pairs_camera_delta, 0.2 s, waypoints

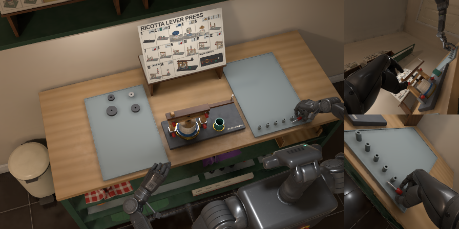R 654 15 1962, 2 60 80, -61 -63 48, 13, tips 15 27 124, 15 66 125, 6 44 74, -10 41 66, -22 39 59. L -25 227 1661, 38 -55 75, -49 57 66, 16, tips 15 -25 124, 15 -69 126, 7 -44 74, -10 -40 66, -22 -39 59. Base. Camera 1708, 1 -51 -86

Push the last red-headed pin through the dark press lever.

R: position x=+0 y=+0 z=+0 grip=-6 thumb thumb_x=+0 thumb_y=+5 thumb_z=+0 index index_x=+0 index_y=-3 index_z=+0 middle middle_x=+0 middle_y=+0 middle_z=-1 ring ring_x=+0 ring_y=+0 ring_z=+0 little little_x=+1 little_y=+1 little_z=+0 | L: position x=+0 y=+0 z=+0 grip=-1 thumb thumb_x=+0 thumb_y=+0 thumb_z=+0 index index_x=-1 index_y=+0 index_z=+0 middle middle_x=+0 middle_y=+0 middle_z=+0 ring ring_x=+0 ring_y=+0 ring_z=+0 little little_x=+0 little_y=+0 little_z=+0 | base forward=+0 left=+0 turn_left=+0.0
